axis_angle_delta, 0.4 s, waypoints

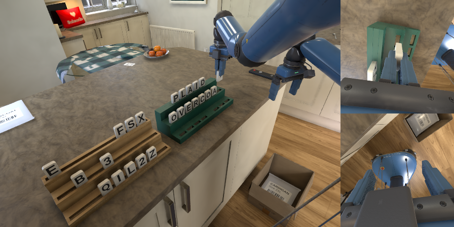R 446 -120 116, 4 1 -100, 0 -100 -1, 94. L 664 50 164, 0 0 -100, -90 -43 0, 11. Base. Camera -85 509 549, 79 -21 -57, -31 -95 -8

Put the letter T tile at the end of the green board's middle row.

right position: 0.0 0.0 0.0
left position: 0.0 0.0 -3.9; rotation: 0.50 0.85 -0.15 0.1; gripper: 0.0
base: 0.0 0.0 0.0
